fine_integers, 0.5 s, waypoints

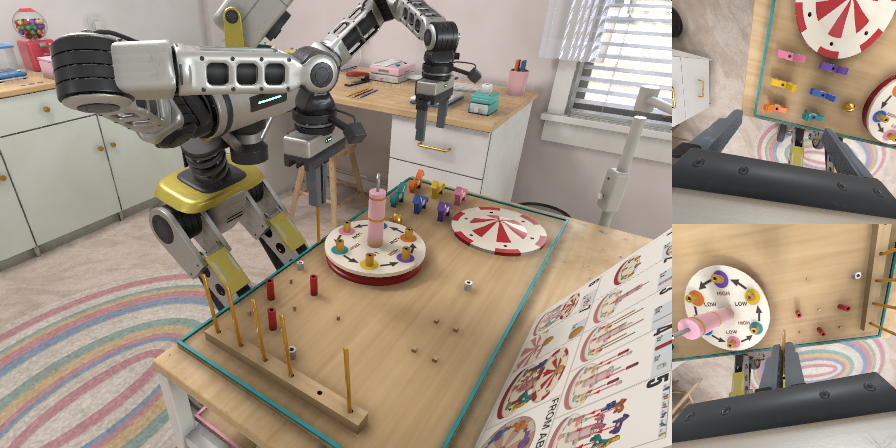R 380 -189 186, 0 2 -100, 7 -100 -2, 5. L 384 270 185, 0 0 -100, 0 -100 0, 110. Base. Camera 793 -739 527, -49 72 -50, 83 56 0
38011,-18861,18607,-31239,-1111,-71,507,38443,26951,18515,-31413,2,-2,11000,0,0,0

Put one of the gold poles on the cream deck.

39436,-512,20347,-30092,-8856,33,0,38440,26946,18516,-31417,3,-9,11000,-3,1,2
